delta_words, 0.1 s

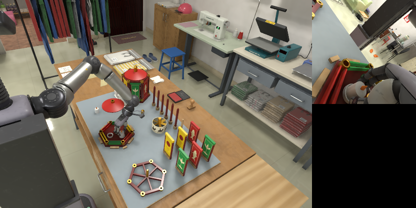R -158 881 807, -2 100 -6, -74 -5 -67, 21, tips 13 22 105, 20 58 106, 5 54 105, -8 36 47. Base. Camera 931, 3 63 78, 100 -5 0

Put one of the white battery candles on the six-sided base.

R up 14 tipaway 0 open 5t500498500i500502500m500503500r500500500 B500500500
